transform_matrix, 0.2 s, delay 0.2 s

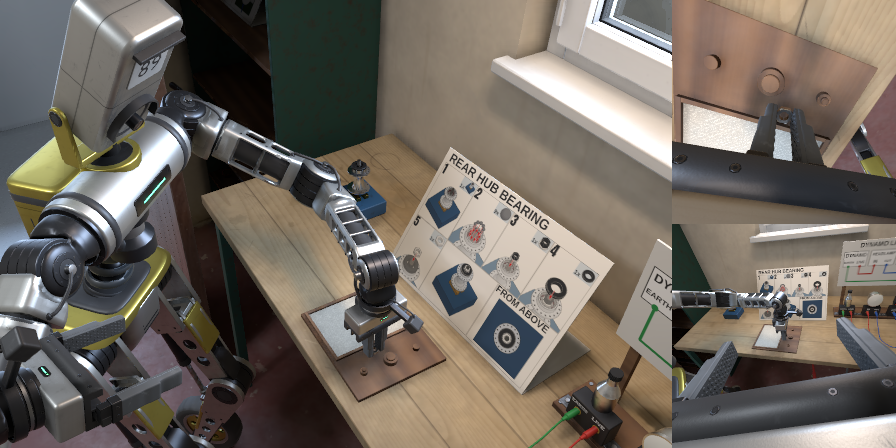R 321 -373 441, 47 84 -26, 88 -46 10, 110. L 509 23 37, 0 0 -100, -62 -78 0, 17. Base. Camera 664 -742 1019, -22 73 -65, 96 29 0
right matrix: 0.034 0.881 0.473 0.321 0.278 -0.462 0.842 -0.373 0.960 0.103 -0.261 0.441; gripper: 0.110
left matrix: 0.781 -0.625 0.003 0.509 -0.625 -0.781 -0.001 0.023 0.002 -0.001 -1.000 0.037; gripper: 0.017
base: 0.000 0.000 0.000

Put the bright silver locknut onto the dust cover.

right matrix: 0.034 0.881 0.473 0.321 0.279 -0.462 0.842 -0.373 0.960 0.103 -0.261 0.441
left matrix: 0.927 -0.370 0.055 0.500 -0.371 -0.929 0.005 0.053 0.049 -0.025 -0.999 0.068; gripper: 0.010
